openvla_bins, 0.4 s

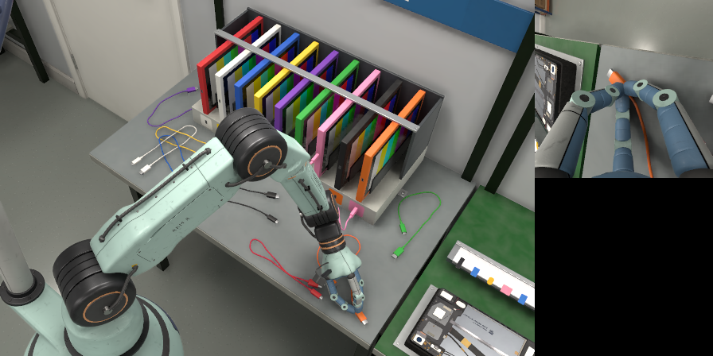R 209 303 1272, 35 93 14, -32 -2 95, 0, tips 0 -6 147, 8 3 147, -8 3 147. Base. Camera 1205, -1 -62 -79

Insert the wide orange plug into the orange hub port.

128 122 121 128 128 128 0 128 128 128 128 128 128 128 128 128 128 128 128
